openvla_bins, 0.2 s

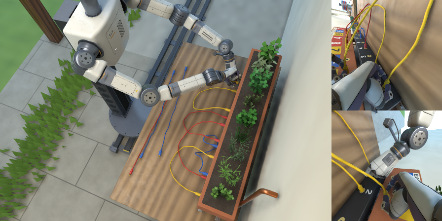R 396 -156 1460, 73 51 46, 37 -86 36, 3, tips 18 33 107, 19 57 108, 7 45 63, -10 43 56, -22 42 51. L 436 -190 1586, 74 39 55, 37 -92 16, 3, tips 18 -33 106, 18 -58 108, 6 -46 62, -10 -43 56, -22 -42 51. Base. Camera 1422, -10 -42 -90

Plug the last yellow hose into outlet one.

128 128 128 128 128 128 0 128 128 128 128 128 128 128 128 128 128 128 128 128 128 128 128 128 128 128 128 128 0 128 127 128 128 129 127 128 128 128 128 128 128 128 128 128 128 128 128
